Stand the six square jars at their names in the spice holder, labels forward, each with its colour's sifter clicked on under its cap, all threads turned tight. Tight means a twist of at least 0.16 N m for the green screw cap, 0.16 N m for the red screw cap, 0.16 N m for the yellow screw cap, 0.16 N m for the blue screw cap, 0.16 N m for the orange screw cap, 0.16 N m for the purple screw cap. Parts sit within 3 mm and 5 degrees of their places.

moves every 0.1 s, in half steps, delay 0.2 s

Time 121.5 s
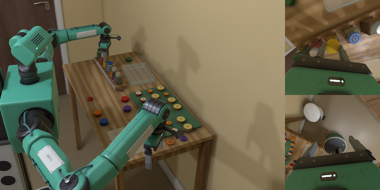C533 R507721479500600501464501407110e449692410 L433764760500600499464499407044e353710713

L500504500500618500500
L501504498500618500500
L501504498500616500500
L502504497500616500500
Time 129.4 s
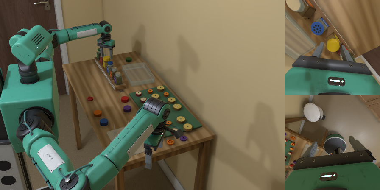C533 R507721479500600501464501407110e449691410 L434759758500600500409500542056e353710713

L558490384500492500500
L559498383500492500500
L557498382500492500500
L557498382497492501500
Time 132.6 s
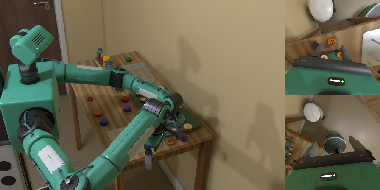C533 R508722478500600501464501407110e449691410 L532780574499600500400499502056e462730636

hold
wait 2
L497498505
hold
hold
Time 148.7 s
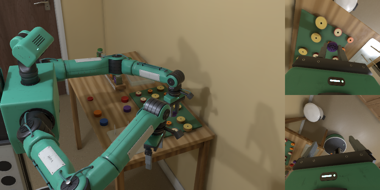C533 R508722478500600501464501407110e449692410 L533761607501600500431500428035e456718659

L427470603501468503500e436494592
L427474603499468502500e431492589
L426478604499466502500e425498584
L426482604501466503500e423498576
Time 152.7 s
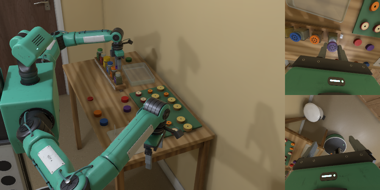C533 R507721479500600501464501407110e449692410 L456758709499600500539500408035e364713714

L498526499
L497526498
L497526498
L497536498
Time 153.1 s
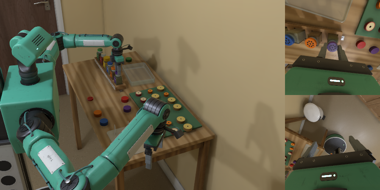C533 R508721479500600501464501407110e449692410 L456764709500600500539500408035e363713714

L497538498
L497530498498500503500
L497504498
L497482498
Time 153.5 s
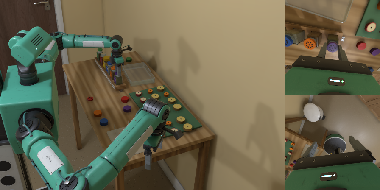C533 R507722478500600501464501407110e449692410 L456765709501600501540501408036e363714714

L497478498
hold
L497492498
hold
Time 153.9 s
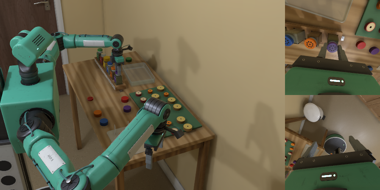C533 R508721479500600501464501407110e449692410 L456763709499600500540500408035e363713714

hold
L498508499
L498518499500500500520
L498514499
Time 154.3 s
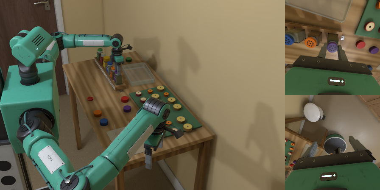C533 R508721479500600501464501407110e449692410 L456763709500600500540500408035e363713714

hold
hold
hold
hold
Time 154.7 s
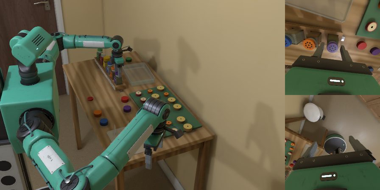C533 R507721479500600501464501407110e449692410 L456766709500600500540500408055e363714714

L497476501
L499454494500502500508
L508448464500510500500e520492502
L517456429500520500500e536494501
L524472402500526500500
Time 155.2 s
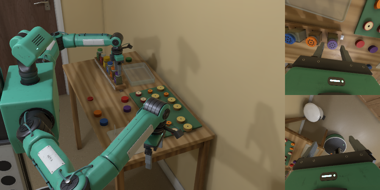C533 R507721479500600501464501407110e449692410 L457757704500600500534500406063e365713714

L527492387500530500500
L529500381500534500500
L527504380500534500500
L527512383498534499500
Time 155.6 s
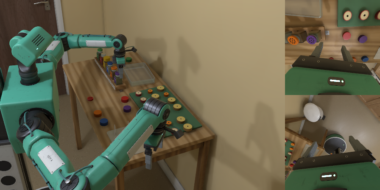C533 R508721479500600501464501407110e449692410 L463755683499600500514500401063e377714713

L526522384498532499500e584518480
L525540391497530501500e581518478
L524556402498528499500
L516568428500522500500
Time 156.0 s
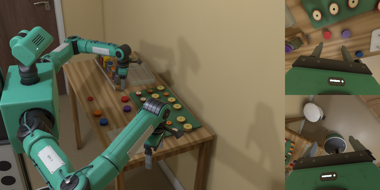C533 R508721479500600501464501407110e449692410 L470761657499600500490500401063e394718710

L507572454500512500500
L502558480498506499500
L500538493
L498518499
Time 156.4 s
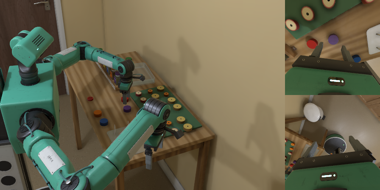C533 R508722479500600501464501407110e449693410 L473775646499600500478500402063e403725706

hold
hold
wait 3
L498498503
hold
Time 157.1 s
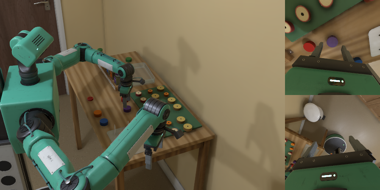C533 R508721479500600501464501407110e449693410 L473778646500600500478500402063e402726706

hold
hold
L500516500
L502532501500502500500
L499542502
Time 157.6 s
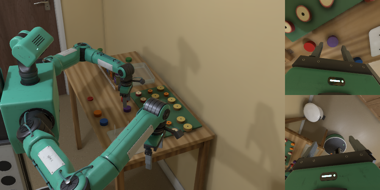C533 R508721479500600501464501407110e449693410 L473778646500600500478500402063e402727706

L497542501
L498528499
L498512499
hold
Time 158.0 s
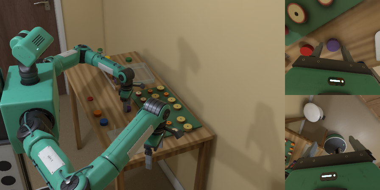C533 R508721479500600501464501407110e449693410 L473788646500600500477500403063e402730705

hold
L497498501500500500468
hold
hold
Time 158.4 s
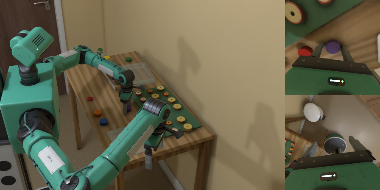C533 R508721479500600501464501407110e449693410 L473788646500600500477500403062e402730705

hold
hold
hold
L499476502
L498448506500494500500
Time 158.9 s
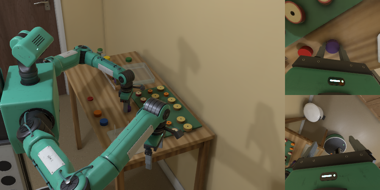C533 R508721479500600501464501407110e449693410 L473788646500600500477500403043e402730705

L494414520500474500500e493460510
L488392535500454500500
L481394555500430500500
L477412569500412500500
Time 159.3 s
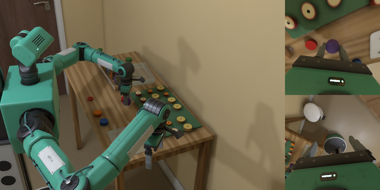C533 R508721478500600501464501407110e449692410 L472768652500600500503500400043e399723708

L477432576502402501500
L477448576501400503500
L478462575500402500500
L477470576500400500500
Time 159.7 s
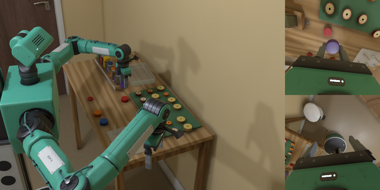C533 R508721479500600501464501407110e449693410 L467754669499600500570500429043e388717711

L475478575502400501500e453484509
L477482576502400501500e457482506
L477486576502400501500
L477488576500400500500
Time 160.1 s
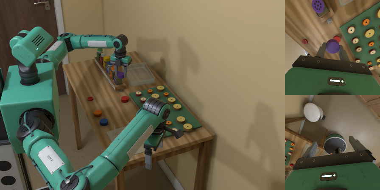C533 R507721479500600501464501407110e449693410 L462750683499600500599501488043e376713713

L475492575501400498500
L476496573503402499500
L478496570502408501500
L480496561502420501500
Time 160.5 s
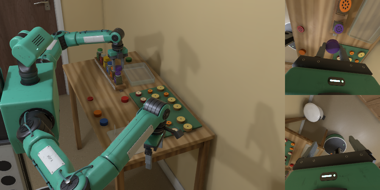C533 R507721479500600501464501407110e449693410 L457748700500600499580501561043e367712714

L485498543502442501500
L489498526501464498500
L495498511501484498500
hold
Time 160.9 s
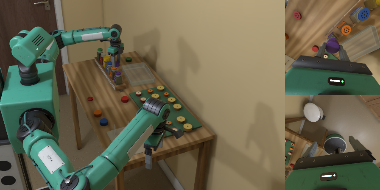C533 R508721479500600501464501407110e449693410 L453748711499600499544501590043e362711714

hold
hold
L498498499500500500500
hold
hold
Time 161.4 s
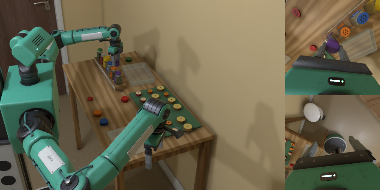C533 R507721479500600501464501407110e449693410 L453748711499600500542501591043e362711714

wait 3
L507514493
L514532487
L512544489
L505546493
L501540496
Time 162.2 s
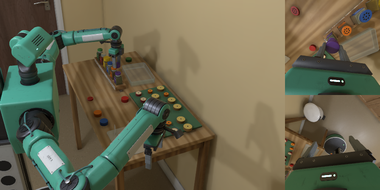C533 R508721479500600501464501407110e449693410 L456753709499600500542501591043e364712714

L498534499
L498528499
L498522499
L498514499
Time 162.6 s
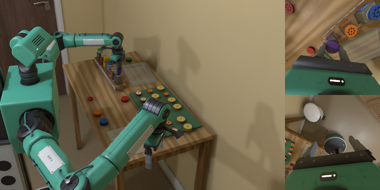C533 R507721479500600501464501407110e449693410 L456762709499600500542500591043e364713714

L498508499500508500500
L496510499499548502500
L496510499499592502500e502498501
L496508499497612501500e499492502
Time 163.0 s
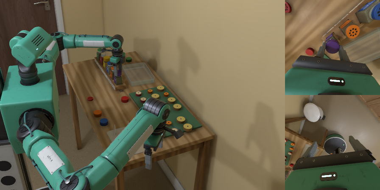C533 R507721478500600501464501407110e449693410 L456764709500600500556500583043e364714714

L496508499497616501500e500496500
L496508499499618502500
L496508499499618502500
L494508501499616502500
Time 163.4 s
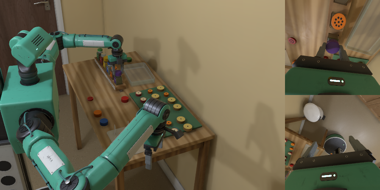C533 R507722478500600501464501407110e449692410 L456764709500600500597500522043e363713714

L496508502499616502500
L496508502499616502500
L496508502499616502500
L496508502499616502500
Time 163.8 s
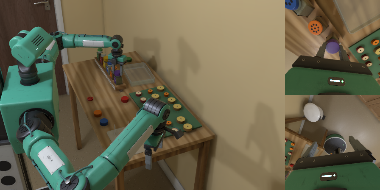C533 R507721478500600501464501407110e449692410 L456764709500600500572500431043e363713714

L498508503499616502500
L499506502499616502500
L499506502500616500500
L499506502500616500500
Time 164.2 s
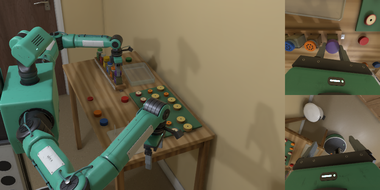C533 R507721478500600501464501407110e449692410 L456764709500600500504500400043e363713714

L499506502500616500500e503496502
L499506502500616500500
L500506500500616500500
L500506500500616500500
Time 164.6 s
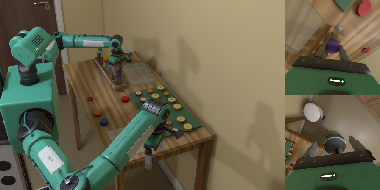C533 R507721478500600501464501407110e449693410 L456764709500600499425500434043e363713714

L500506500500616500500
L500506500500618500500
L498504499500616500500
L498504499500616500500
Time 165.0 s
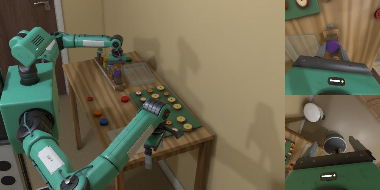C533 R507721479500600501464501407110e449693410 L456764709500600499401500515043e363713714

L499504497500616500500
L499504497500616500500e503494502
L498504499500608500500
L497504498498566499500
